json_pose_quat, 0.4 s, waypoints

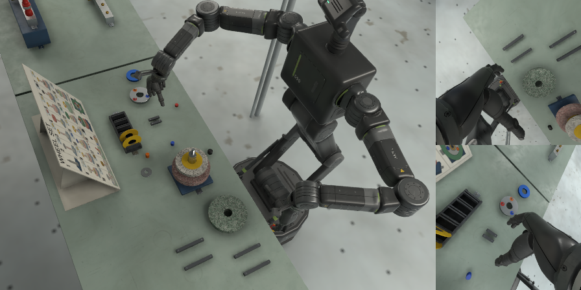R 523 -327 980, 0 37 -93, 4 -93 -37, 88, tips 15 -5 125, 24 98 126, 7 98 126, -10 40 66, -22 40 60. L 394 318 1046, 8 -75 -65, 0 -65 76, 96, tips 15 31 111, 21 -125 111, 4 -125 113, -13 -125 109, -30 -120 89. Base. Camera 965 696 2294, -35 -45 -82, -87 48 11
{"right": {"position": [0.523, -0.327, 0.980], "rotation": [0.190, -0.982, -0.019, -0.002], "gripper": 0.088, "thumb": [0.015, -0.005, 0.125], "index": [0.024, 0.098, 0.126], "middle": [0.007, 0.098, 0.126], "ring": [-0.010, 0.040, 0.066], "little": [-0.022, 0.040, 0.060]}, "left": {"position": [0.394, 0.318, 1.046], "rotation": [0.416, 0.908, 0.018, 0.036], "gripper": 0.096, "thumb": [0.015, 0.031, 0.111], "index": [0.021, -0.125, 0.111], "middle": [0.004, -0.125, 0.113], "ring": [-0.013, -0.125, 0.109], "little": [-0.030, -0.120, 0.089]}, "base": [0.000, 0.000, 0.000]}

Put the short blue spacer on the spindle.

{"right": {"position": [0.522, -0.474, 0.950], "rotation": [0.086, -0.996, -0.009, -0.001], "index": [0.024, 0.098, 0.125], "little": [-0.022, 0.040, 0.059]}, "left": {"position": [0.394, 0.318, 1.047]}}
